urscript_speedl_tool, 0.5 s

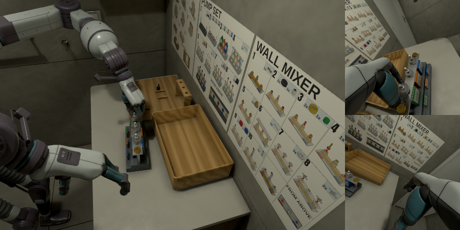R -182 501 265, 1 100 0, 99 -1 12, 119, tips 21 -14 152, 30 130 154, 6 130 154. L -151 674 702, -1 100 0, -74 0 67, 14, tips 22 -34 153, 23 -82 155, 9 -55 79. Camera 1711, 2 69 72, 100 -2 0

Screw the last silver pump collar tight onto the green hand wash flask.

speedl(in_tool([-0.001, 0.000, 0.000, 0.00, 0.00, 0.00]), a=5) # right
rq_move(0) # right
set_thumb([0.000, 0.000, 0.000]) # right
set_index([0.000, 0.000, 0.000]) # right
set_middle([0.000, 0.000, 0.000]) # right
speedl(in_tool([0.000, 0.001, 0.003, -0.01, -0.01, -1.00]), a=5) # left
rq_move(220) # left
set_thumb([-0.003, 0.025, 0.004]) # left
set_index([-0.003, -0.025, 0.005]) # left
set_middle([0.000, 0.001, 0.000]) # left
